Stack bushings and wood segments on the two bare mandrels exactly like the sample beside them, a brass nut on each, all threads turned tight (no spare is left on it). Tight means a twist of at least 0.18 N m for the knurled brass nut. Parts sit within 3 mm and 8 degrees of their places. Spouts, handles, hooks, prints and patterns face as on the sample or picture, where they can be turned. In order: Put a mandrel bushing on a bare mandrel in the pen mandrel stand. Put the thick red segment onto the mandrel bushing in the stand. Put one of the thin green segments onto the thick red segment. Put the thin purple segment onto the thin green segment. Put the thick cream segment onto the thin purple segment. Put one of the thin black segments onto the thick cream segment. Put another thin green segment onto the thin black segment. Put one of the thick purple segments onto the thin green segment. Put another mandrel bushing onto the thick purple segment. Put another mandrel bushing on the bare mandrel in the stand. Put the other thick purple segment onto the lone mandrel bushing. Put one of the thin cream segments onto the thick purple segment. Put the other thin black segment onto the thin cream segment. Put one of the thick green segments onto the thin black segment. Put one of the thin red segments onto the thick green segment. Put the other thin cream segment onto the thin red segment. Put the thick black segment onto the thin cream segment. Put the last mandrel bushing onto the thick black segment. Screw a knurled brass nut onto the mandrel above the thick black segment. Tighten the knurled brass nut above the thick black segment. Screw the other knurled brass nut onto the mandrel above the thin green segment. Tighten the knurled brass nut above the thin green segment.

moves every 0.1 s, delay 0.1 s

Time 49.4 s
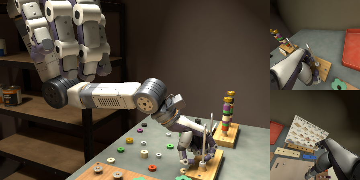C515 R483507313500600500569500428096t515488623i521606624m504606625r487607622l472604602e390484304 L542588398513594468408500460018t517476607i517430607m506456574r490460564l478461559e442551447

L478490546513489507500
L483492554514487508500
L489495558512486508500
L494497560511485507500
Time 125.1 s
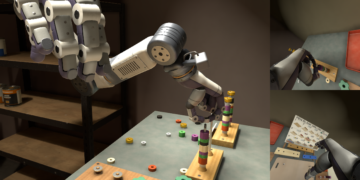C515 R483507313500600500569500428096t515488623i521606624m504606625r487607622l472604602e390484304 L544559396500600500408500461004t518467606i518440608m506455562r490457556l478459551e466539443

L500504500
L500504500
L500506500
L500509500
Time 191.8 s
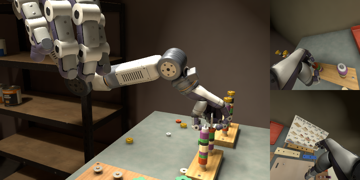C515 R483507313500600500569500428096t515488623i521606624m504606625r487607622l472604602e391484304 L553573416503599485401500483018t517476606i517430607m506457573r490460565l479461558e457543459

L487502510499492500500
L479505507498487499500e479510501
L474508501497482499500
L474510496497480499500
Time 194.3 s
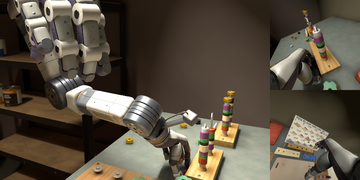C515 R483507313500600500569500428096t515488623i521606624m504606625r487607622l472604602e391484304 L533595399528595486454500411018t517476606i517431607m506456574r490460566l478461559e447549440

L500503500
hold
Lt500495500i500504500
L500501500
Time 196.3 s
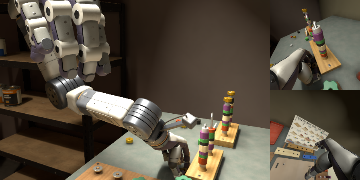C515 R483507313500600500569500428096t515488623i521606624m504606625r487607622l472604602e391484304 L533596400527595486454500411008t518470606i518437608m507456566r490459559l479459554e447549440

L493473512500511500500m500500501r499500500
L492467517500516500500i500503499r500500501l501501501
L494463519500519500500e497498544
L496463519500520500500e501494545
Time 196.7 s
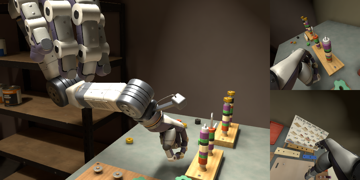C515 R483507313500600500569500428096t515488623i521606624m504606625r487607622l472604602e391484304 L530585404525595481440500420009t517471606i518438608m507456567r490459559l479459554e445550449

L501464518500520500500e505490542
L506466517500520500500e508488538
L511466515500520500500e513485534
L517468513500519500500e517483530
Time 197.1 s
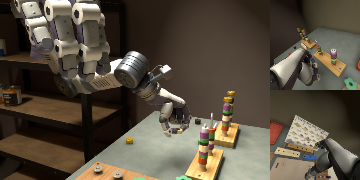C515 R483507313500600500569500428096t515488623i521606624m504606625r487607622l472604602e391484304 L531571411519595476421500439009t517471606i518438608m507456567r490458560l479460554e446546466

L523470511500519500500
L529474508500520500500
L535479505500520500500
L539484502499519500500
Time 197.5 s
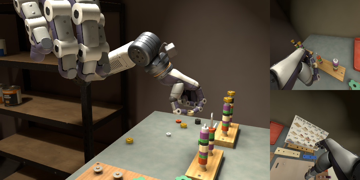C515 R483507314500600500569500428096t515488623i521606624m504606625r487607622l472604602e390484304 L540560415512595472407500462009t517471606i518438608m507456567r490458560l479460554e454539476

L536491500499516500500
L528499499500511500500t501498500
L517504498500507499500t501498499i501504498
Lm500500499r499500499l500499499
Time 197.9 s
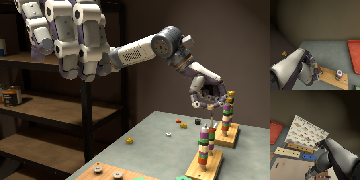C515 R483507313500600500569500428096t515488623i521606624m504606625r487607622l472604602e390484304 L553557415505595470402500481009t518471606i518438608m507456567r490458560l479460554e464532478

Lt500499499i500503499
Li500503499m500500501r499500500l500500501
Lm500500501r500500501
L500501500
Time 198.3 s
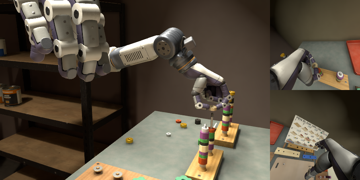C515 R483507313500600500569500428096t515488623i521606624m504606625r487607622l472604602e391484304 L554557414506595469401500483008t518470606i518437608m507456567r490459559l478459554e464532478

L500503501
L500505501
L500506501
L500506500
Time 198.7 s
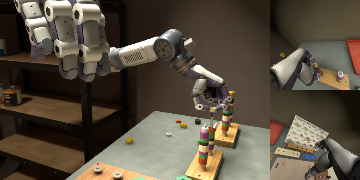C515 R483507313500600500569500428096t515488623i521606624m504606625r487607622l472604602e391484304 L554559415506595469401501483008t518470606i518437608m507456567r490459560l478460555e464532478

L500505500
L500505500
L500507500
L500510500
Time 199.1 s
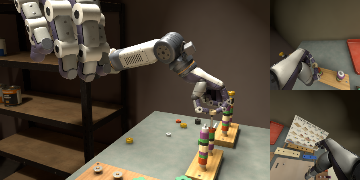C515 R483507313500600500569500428096t515488623i521606624m504606625r487607622l472604602e391484304 L554561415506595469401500483008t518470606i518437608m507456567r490459560l478460555e463532477

L500516500
L500521500
L500522500
L500518500
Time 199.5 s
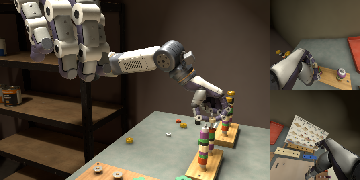C515 R483507313500600500569500428096t515488623i521606624m504606625r487607622l472604602e391484304 L554567415506595470401500483008t518470606i518437608m507456567r490459560l478460555e462534477

L500510500
L500504500500500500500
hold
hold
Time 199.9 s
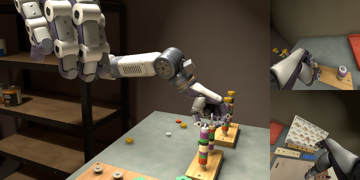C515 R483507313500600500569500428096t515488623i521606624m504606625r487607622l472604602e391484304 L554571415506595469401500483008t518470606i518437608m507456567r490459560l478460555e460535476

hold
Li500502499
Lt500499500i500501500
Lt500502500i500498500
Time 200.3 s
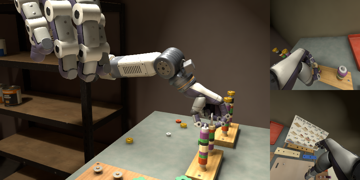C515 R483507313500600500569500428096t515488623i521606624m504606625r487607622l472604602e391484304 L554571415505595469401500483009t518470606i518437608m507456567r490459560l478460555e461535476

Lt500505501i500496500
Lt499507500i499493499m500500502r500500501l500500501
Lt499505500m500500504r500501503l500500502
Lt499501500i499497500m500500505r500502503
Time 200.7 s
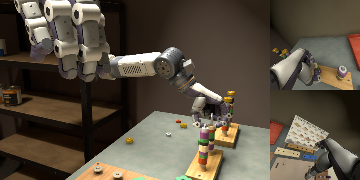C515 R483507313500600500569500428096t515488623i521606624m504606625r487607622l472604602e391484304 L554571415506595469401500483017t518476607i517432608m507456568r490459561l478460555e461535476

Lm500500504r500501503l500500502
Lm500500503r500500502l500500502
L500500501r500500502
L499500506r500500502
L497499513502500500500l501501501
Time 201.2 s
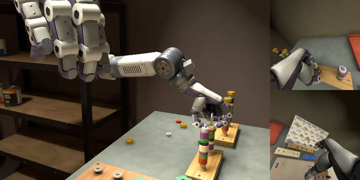C515 R483507313500600500569500428096t515488623i521606624m504606625r487607622l472604602e391484304 L554571415506595469401500483017t517476607i517430608m507456574r490460565l478460558e461535476

L496500526505500501500e497492519
L494503539509500502500e497487526
L495507549512500503500
L496509554513500503500
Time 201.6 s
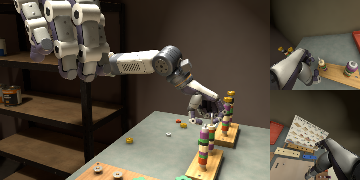C515 R483507313500600500569500428096t515488623i521606624m504606625r487607622l472604602e390484304 L552571424505597475401500483017t517476607i517430608m507456574r490460566l479461559e459532482

L498510556512500502500
L501511556511500502500
L504513555509500502500
L507514556507500501500
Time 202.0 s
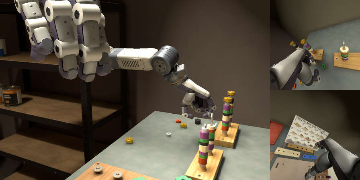C515 R483507313500600500569500428096t515488623i521606624m504606625r487607622l472604602e390484304 L551575446501600491401500483017t517476607i517430608m507456574r490460566l479461559e457527493

L509515555505500501500
L512515554
L515516553502500500500
L518518551
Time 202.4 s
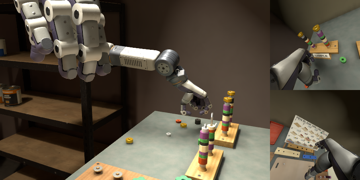C515 R483507314500600500569500428096t515488623i521606624m504606625r487607622l472604602e390484304 L555581468500600499401499483017t517476607i517430608m507456574r490460566l479461559e455522499

L518517541
L514516529
L509511516
hold
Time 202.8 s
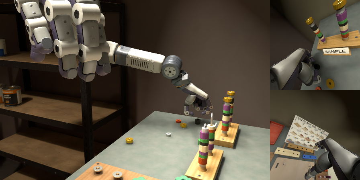C515 R483507314500600500569500428096t515488623i521606624m504606625r487607622l472604602e390484304 L561588485500600499401500483017t517476607i517430608m507456574r490460566l479461559e458520499

hold
hold
hold
hold
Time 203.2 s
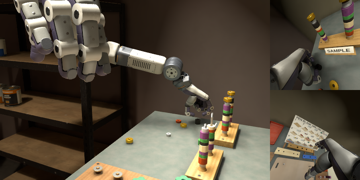C515 R483507313500600500569500428096t515488623i521606624m504606625r487607622l472604602e390484304 L562589487500600500401500483017t517476607i517430608m507456574r490460566l479461559e459520498

hold
L500506500
L500512500
L500515500
L500513500
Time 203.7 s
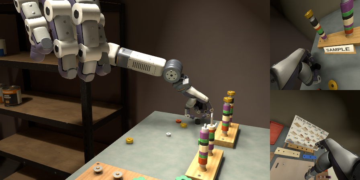C515 R483507313500600500569500428096t515488623i521606624m504606625r487607622l472604602e390484304 L562592487500600500401500483017t517476607i517430608m507456574r490460566l479461559e460521497

L500510500
L500508500
hold
L500502500
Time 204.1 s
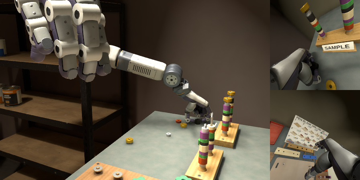C515 R483507313500600500569500428096t515488623i521606624m504606625r487607622l472604602e391484304 L562596487500600500401500483017t517476607i517430608m507456574r490460566l479461559e460522495

hold
Lt501495500i501505500
hold
Li501505500
Li501505500
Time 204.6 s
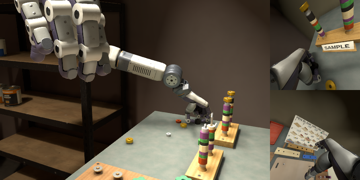C515 R483507313500600500569500428096t515488623i521606624m504606625r487607622l472604602e390484304 L562596487500600500401500483012t518472607i518434608m507456574r490460566l479461559e460523494

Li501505500
Lt499502499i500501499
Lt500500498i500502498m500500499r500500499
Lt500497498i500503498m500500497r500500497l500500497
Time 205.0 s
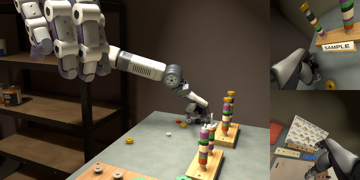C515 R483507313500600500569500428096t515488623i521606624m504606625r487607622l472604602e390484304 L562596487500600500401500483010t518472607i518438608m507456574r490460566l479461559e460523494

Lt500495498i500504498
Lt500495499i500505499m500500497r500500497l501500497
Li501506498m500500497r500500497l501499498
Lt500496499m500500497l501499498
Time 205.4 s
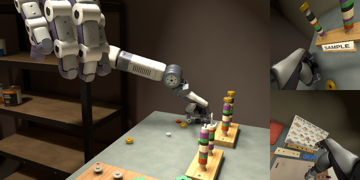C515 R483507313500600500569500428096t515488623i521606624m504606625r487607622l472604602e390484304 L562596487500600500401500483008t518470606i518438607m507456571r490460563l479461556e460523494

Lm500500497r500500497l500500498
L500499500m500500497r500500497l500500498
L500496499e500496505
L499491497m500500497r500499498l500499498
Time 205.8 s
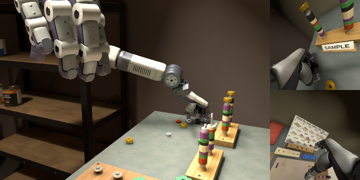C515 R483507313500600500569500428096t515488623i521606624m504606625r487607622l472604602e390484304 L562596487500600500401500483008t518470606i518438608m507456567r490460560l479460554e460523494

L495483490
L491475482
L488470470m500499498r500499498l500499499
L485468460
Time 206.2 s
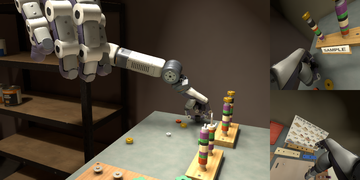C515 R483507314500600500569500428096t515488623i521606624m504606625r487607622l472604602e391484304 L561590483500600500401500483008t518470606i518438608m507456564r490460558l478459552e458521498

L485468452
L487470450r499498499
L490473448
L492474447
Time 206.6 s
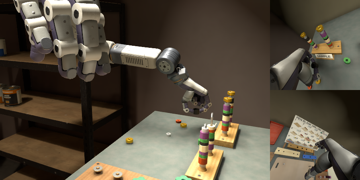C515 R483507313500600500569500428096t515488623i521606624m504606625r487607622l472604602e391484304 L555577466501600500401501483008t518470607i518438608m507455563r490458556l478458551e456522499

L494475446
L496476446
L498477445
L500477444
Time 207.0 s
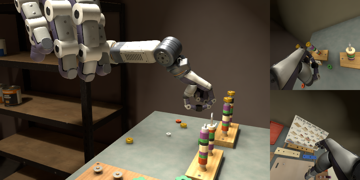C515 R483507314500600500569500428096t515488623i521606624m504606625r487607622l472604602e391484304 L552568445500600500401500483008t518470607i518438608m507455563r490457556l478458551e462524492

L502479445
L504482449
L504487459
L504491471
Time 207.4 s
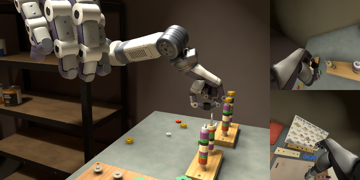C515 R483507313500600500569500428096t515488623i521606624m504606625r487607622l472604602e391484304 L553559424500600500401500483008t518470607i518438608m507455563r490457556l478458551e471526479

L502496485e507498488
hold
hold
hold
